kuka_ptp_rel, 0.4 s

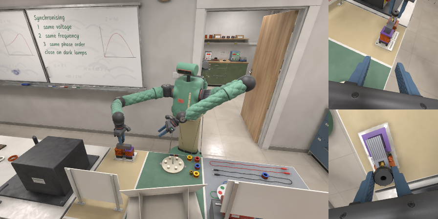R joints 84 42 -74 87 -95 101 -57, 886 -271 165, 0 0 -100, 98 18 0, 35. L joints 131 34 -135 116 -74 9 10, 766 1 239, 38 -69 -62, -87 -49 0, 50. Torso joints 617. Base. Camera 1654 444 933, -81 -37 -45, -41 91 -1

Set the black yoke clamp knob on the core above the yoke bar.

R: PTP_REL {A1 -0.18, A2 -0.29, A3 -0.06, A4 0.46, A5 -0.06, A6 -0.12, A7 0.73}
R: GRIP(0.0)
